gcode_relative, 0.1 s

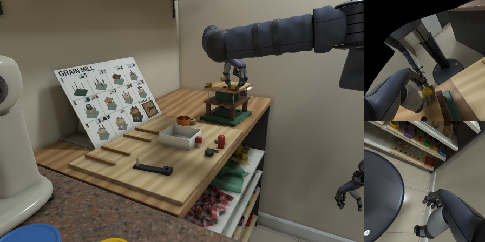R 96 -290 487, -37 0 -93, 93 0 -37, 60, tips 15 9 125, 21 84 126, 4 85 125, -12 85 122, -28 87 109. L 498 117 1069, 0 -1 -100, 92 39 0, 19, tips 14 -30 124, 24 -64 125, 6 -63 124, -10 -43 56, -22 -42 51. Camera -155 956 1308, 71 -61 -35, -65 -76 -1

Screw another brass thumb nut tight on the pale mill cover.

T1 G91 G1 X0.0 Y0.0 Z0.0 A0.0 B0.0 C0.0 S60.1
T2 G91 G1 X0.0 Y0.0 Z0.0 A0.0 B0.0 C0.0 S3.8
T2 M100 (thumb) -0.2 -1.2 -0.1
